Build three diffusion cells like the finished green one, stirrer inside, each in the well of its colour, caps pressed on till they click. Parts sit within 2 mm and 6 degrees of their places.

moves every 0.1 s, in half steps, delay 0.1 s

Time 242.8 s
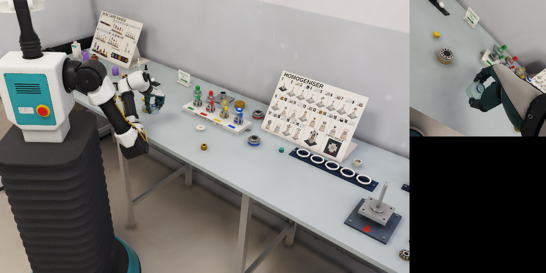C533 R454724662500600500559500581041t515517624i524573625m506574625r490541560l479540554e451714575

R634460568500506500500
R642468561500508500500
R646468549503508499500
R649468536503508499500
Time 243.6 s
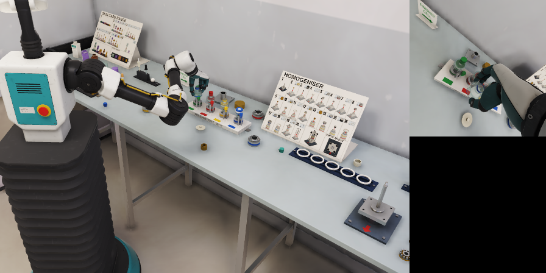C533 R509711678499600499566501575041t515517624i524573625m506574625r490541559l479541553e481679581

R652472459501506498500t502506500
R646476446501506498500
R636494440
R617522439501504498500
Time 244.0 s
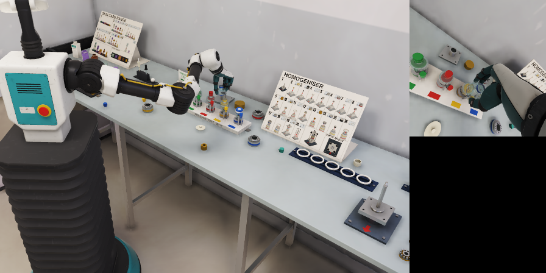C533 R534707672499600500569501572041t516517624i524573625m506574625r490541559l479541553e485669579

R586548450
R547560469501502498500
R517552485
R500530494
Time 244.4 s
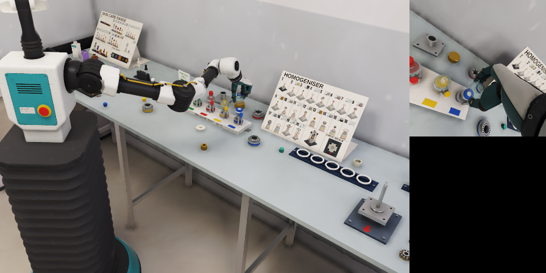C533 R553714662499600500570501571041t516517625i524573625m506574625r490541559l479541553e485669581

hold
hold
hold
R494496498t500507499
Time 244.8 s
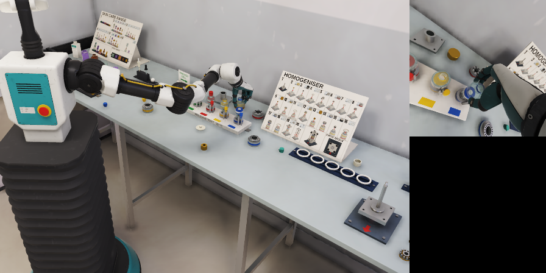C533 R553718662500600500570500571041t516517625i524573625m506574625r490541559l479541553e484671581

hold
R494500498
R497510497
R497522497
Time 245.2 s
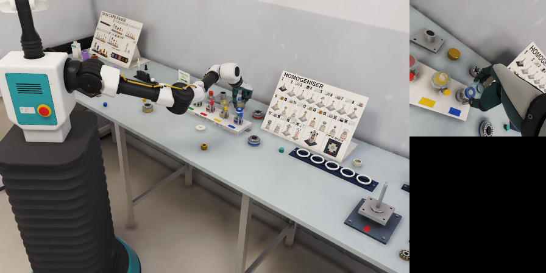C533 R553718662500600500570500571041t516518625i524573625m506574625r490541559l479541553e484671581

R496532499
R496534499
R494532498
R496520499
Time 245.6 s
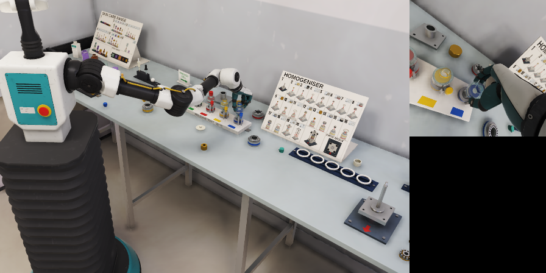C533 R553726662500600500570500571041t515518624i524573625m506574625r490541559l479541553e482676584

hold
hold
R495496496
hold
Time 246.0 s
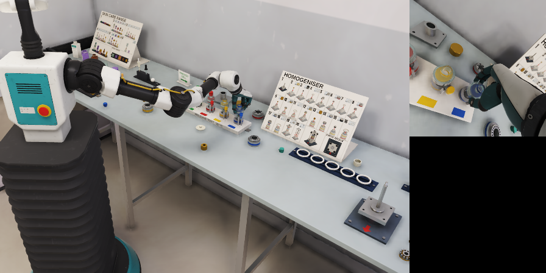C533 R553727662500600500570500571041t515518624i524573625m506574625r490541559l479541553e481677584

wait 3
R497496497
R496496494
hold
hold
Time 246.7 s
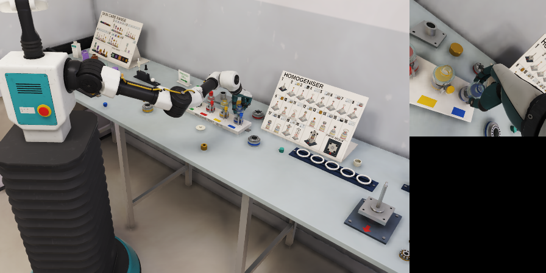C533 R553727662500600500570500571041t515518624i524573625m506574625r490541559l479541553e482677584

hold
Rt500508499m500497500
Rt501516497i499492498m500493498
R497500497t501524494i498488497m500490497r500501499l500500499
R497504497r500501498
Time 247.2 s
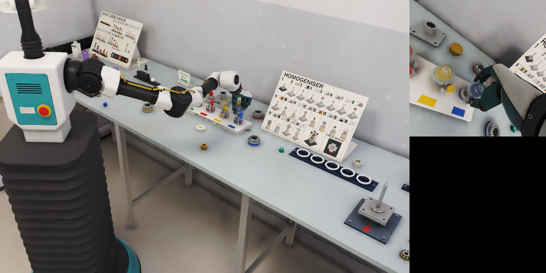C533 R553727662500600500570500571040t515518624i524573625m506574625r490541559l479541553e482676583

R497508497t502524494i499487497m499489497l500501498
R497512497i499487498r500501498
R497514497
R497518497
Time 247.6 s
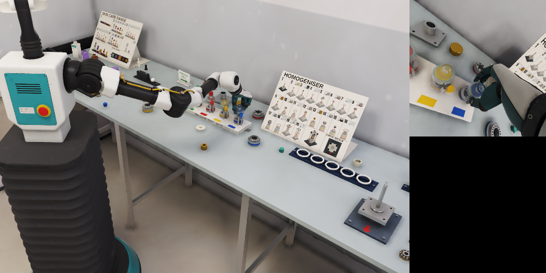C533 R553728662500600501570500571039t515519624i524572625m506573625r490542557l478542552e481677584

hold
R497514497
R495508496
R495502496
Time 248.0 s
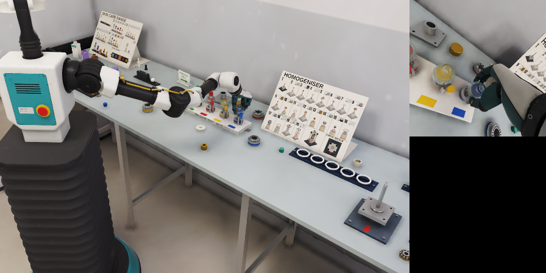C533 R553728662500600501570499571039t515519624i524572625m506573625r490543556l478542551e481677585

R497498497
R497496497
hold
R495496496
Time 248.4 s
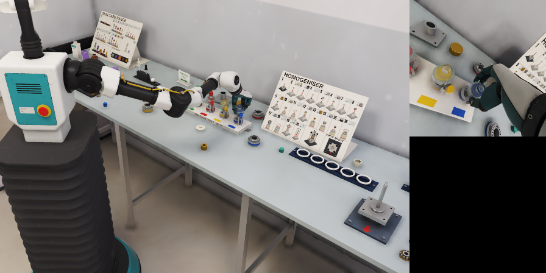C533 R553728662500600500570500571039t515519624i524572626m506573625r490543556l478542551e482677584

hold
hold
hold
Rt501512498i499493499m500495499
R497494497t500499500i500499500m500499500
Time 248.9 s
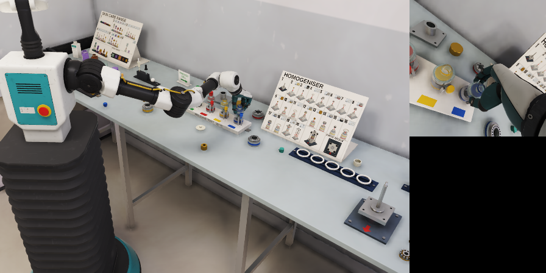C533 R553728662500600500570500571039t515519624i524572626m506573625r490543556l478542551e482677583

Rt500498500i500502500m500502500
R497490497t500496500i500504500m500504500
R494472498t500495500i500509500m500507500r500499502l500499501
R494448500m500505500r500498504l500500503
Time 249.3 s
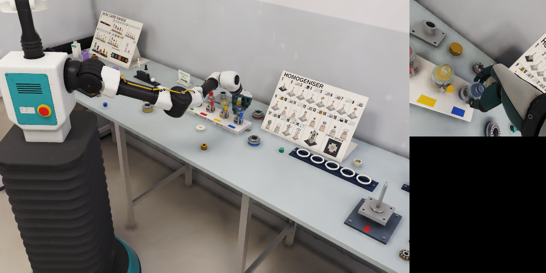C533 R553727661500600500570500571046t515515624i524576626m506576625r490543556l478542551e482676583

R487414506t500498500i500504499r500499503l501498505
R474394516i499500499r500499506l500499503
R443398540t500501500l501498503
R415426563i500499500r500499505l501499503
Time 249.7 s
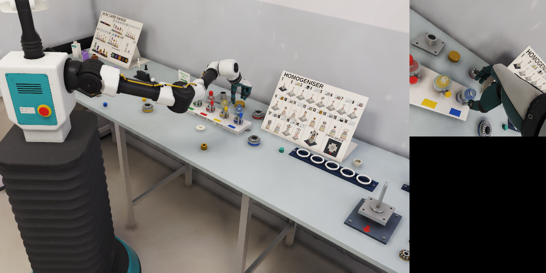C533 R551712664500600500570500571053t515512624i524581625m506580625r490541562l478540556e485670581

R390462581r500500502
R381488588r500500502l500500502
R375504588
R374508583l500500501
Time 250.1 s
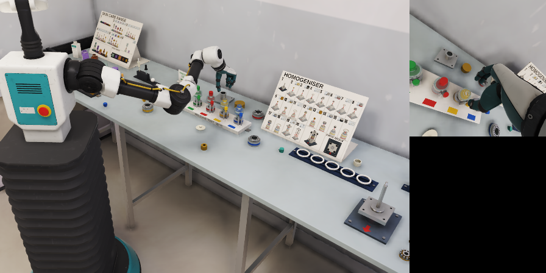C533 R531705679500600500571500571052t515513624i524580625m506580625r490540566l479539559e480677589

R372508578
R369506575
R366506572
R366508567
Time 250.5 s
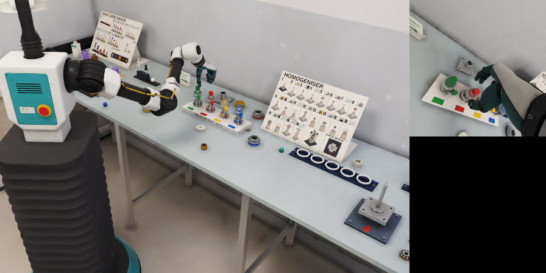C533 R507707694500600500570500571052t515513624i524580625m506580625r490540566l479539559e465689605

R365508563
R362508559
R359506556
R359508552
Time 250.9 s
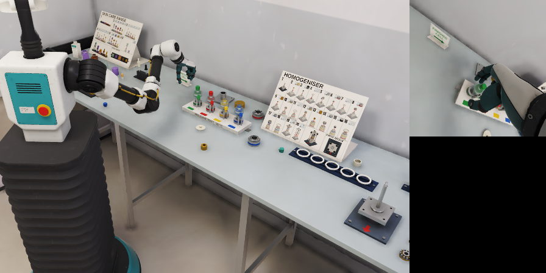C533 R482709706500600500570500571052t515513624i524580625m506580625r490540566l479539559e445696619

R359508547
R356508544
R358508538
R357514536
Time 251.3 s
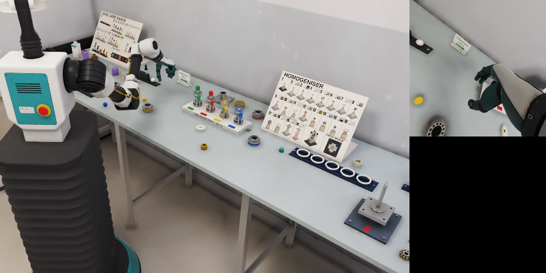C533 R455711716500600500570500571052t515513624i524580625m506580625r490540566l479539559e424698627

R366536528
R381564524
R417590514
R452600507
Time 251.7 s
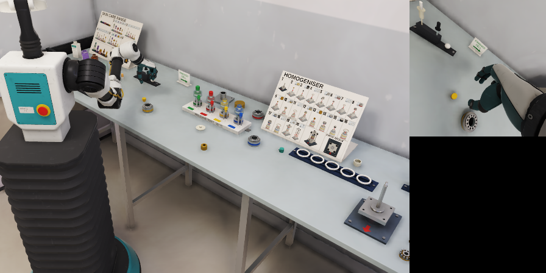C533 R431720721500600500570500571052t515513624i524580625m506580625r490540566l479539559e405698629

R481588499
R493566497
R499534497
hold
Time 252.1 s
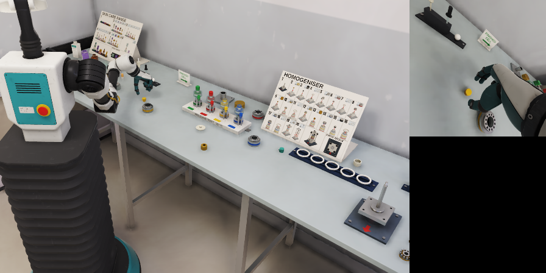C533 R428736722500600500570500571052t515513624i524580625m506580625r490540566l479539559e401702626

R498498499
hold
hold
R498504499t500505500i500495500m500490500
R498514499
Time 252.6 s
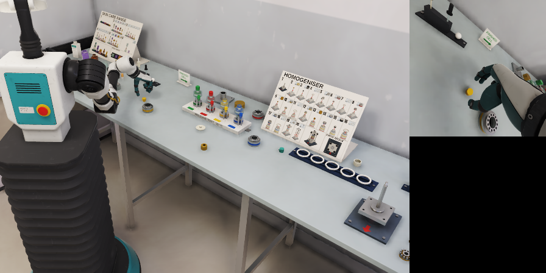C533 R428737722500600500570500571052t515513624i524580625m506580625r490540566l479539559e401702626

R498522499t500505500i500495500m500495500
R499524497t500504500i500496500m500498500
R499524497t500504500i500496500
R499522497t500504500i500496500
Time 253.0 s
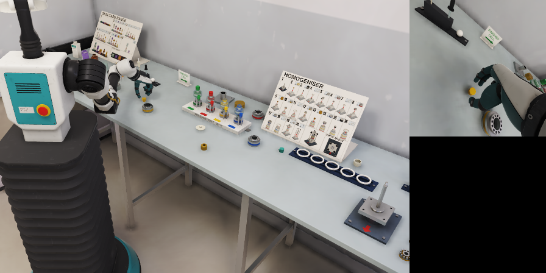C533 R428741722500600500570500571038t515519624i524573625m506572625r490540566l479539559e401702625

R498520499t500502500i499500500m500499500
R498518499t500509499i499496500m500495499r500500498l500500499
R499512497t500503500i500499500m500499500r499500500l500501500
Rt500508498i500495499m500496499r500500498l500501499
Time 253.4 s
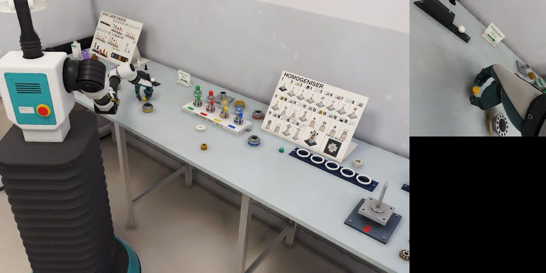C533 R428746722500600500570500571029t516526624i523570625m506568625r490540565l479539559e401703625

Rt499497500i500501500m501502500r500500501l500500501
hold
Rm500503501
R496496499t500503501i500497501m500496501
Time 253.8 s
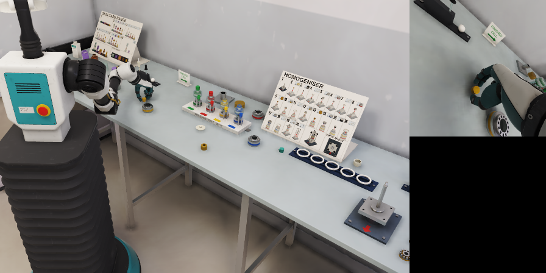C533 R428746722500600500570500571030t515525624i523570625m507570625r490540566l478539560e401703625

hold
Ri500495500m500495500
Rt500505500i500493500m500494500
Rt500505500m500494500
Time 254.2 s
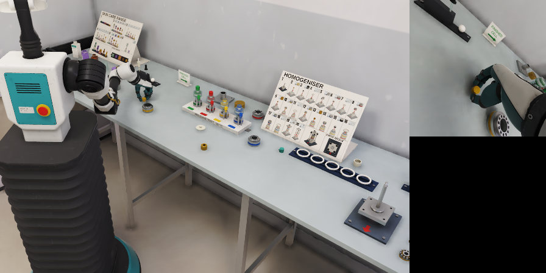C533 R427746722500600500570500571022t515528625i523565626m506565626r490540566l478539560e401703625

Rt500505500i500494500m500494500
Rt500499499i500493499m500500499
Rt500504499i500497499m500497499
Rt500507498m500497498r500500498l500500498
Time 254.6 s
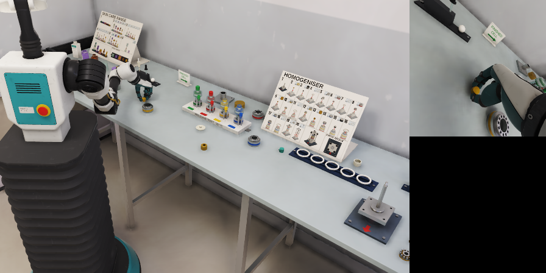C533 R427746722500600500570500571017t515528625i524559626m507562626r490540566l478539560e401703625

Rt501508499r500500497
R502486494t501506499l501500497
R508466490r500500498l501501498
R527448474
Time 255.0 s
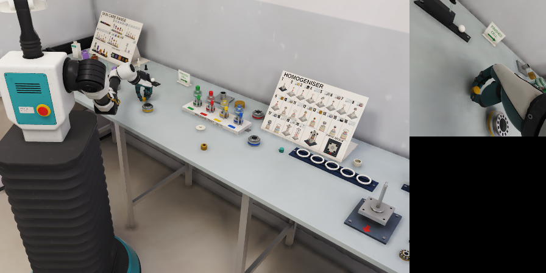C533 R428745722500600500570500571016t515530625i524560626m507562626r490540563l479539557e401703625

R554442451
R584446430
R603450418
R612452418r500501499l500500499
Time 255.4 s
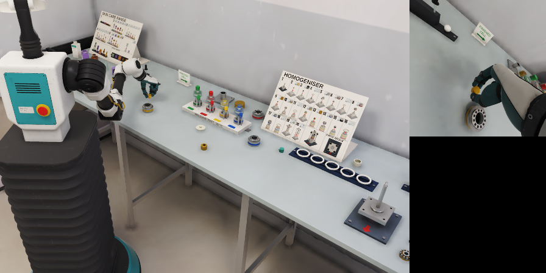C533 R439736713500600500570500571016t515530625i524560626m507562625r490540563l479540556e407708620

R616452419
R618452424
R621452430
R623452435
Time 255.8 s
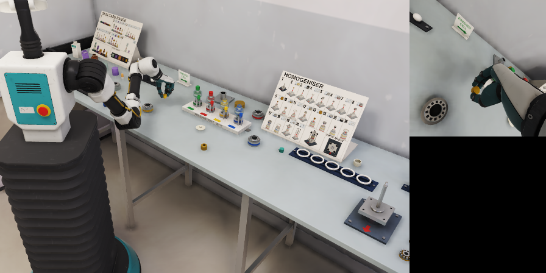C533 R462728698500600500570500571016t515530625i524560626m507562625r490541562l479540555e427712610

R626452438
R628452443
R630450448
R631450453
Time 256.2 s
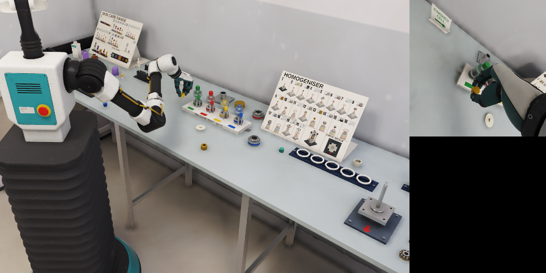C533 R486720687500600500570500571016t515530625i524560626m507562625r490541562l479540555e454705598

R633450458
R635452463
R637452469
R633462475
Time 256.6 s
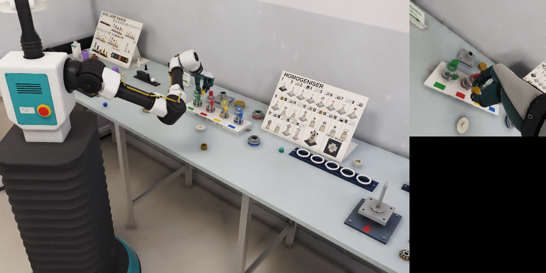C533 R511711679500600500570501571016t515530625i524560626m507562625r490541562l479540555e476687586

R622476480
R598498487
R561518492
R527528496
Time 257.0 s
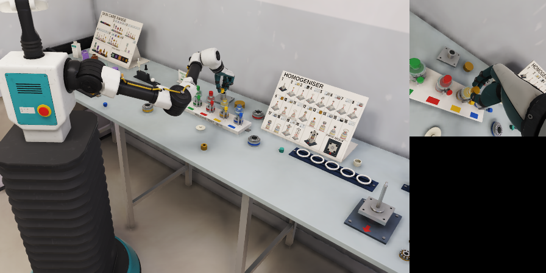C533 R533708676499600500570501571016t515530625i524560626m507562625r490541562l479540555e481677587

R508518497
hold
R496498499
hold
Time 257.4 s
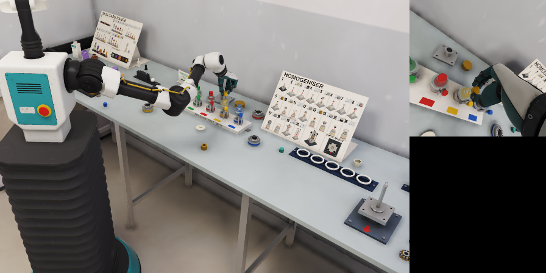C533 R536711676500600500570500571016t515530625i524560626m507562625r490541562l479540555e480678588

hold
hold
hold
R498504499
R497512501
